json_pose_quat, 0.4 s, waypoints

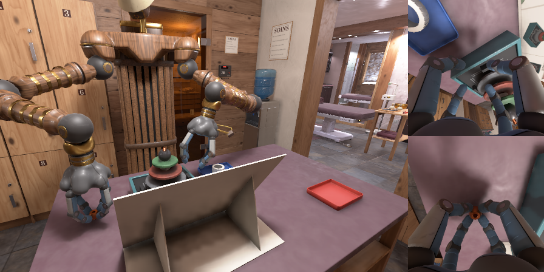R 705 -244 40, -1 0 -100, 60 80 -1, 24, tips 0 -23 178, 21 0 178, 0 20 177, -22 -1 178. L 618 118 132, 9 -34 -94, 92 39 -5, 72, tips 0 46 179, 46 0 179, 0 -46 179, -46 0 179. Base. Camera 1294 -85 469, -89 32 -32, 34 94 1
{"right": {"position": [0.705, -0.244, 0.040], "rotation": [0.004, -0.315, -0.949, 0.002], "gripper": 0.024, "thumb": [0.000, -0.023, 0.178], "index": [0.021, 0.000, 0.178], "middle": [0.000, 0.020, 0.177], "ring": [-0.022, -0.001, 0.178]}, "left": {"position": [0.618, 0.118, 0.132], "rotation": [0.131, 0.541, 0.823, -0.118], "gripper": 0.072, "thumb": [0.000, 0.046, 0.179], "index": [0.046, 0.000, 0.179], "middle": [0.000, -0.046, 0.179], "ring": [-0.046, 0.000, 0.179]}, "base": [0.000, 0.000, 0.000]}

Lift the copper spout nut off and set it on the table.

{"right": {"position": [0.705, -0.244, 0.018], "rotation": [0.001, -0.313, -0.950, 0.003], "gripper": 0.009, "thumb": [0.000, -0.005, 0.168], "index": [-0.004, -0.003, 0.162], "middle": [-0.002, -0.003, 0.163], "ring": [0.003, -0.004, 0.163]}, "left": {"thumb": [0.000, 0.045, 0.179]}}
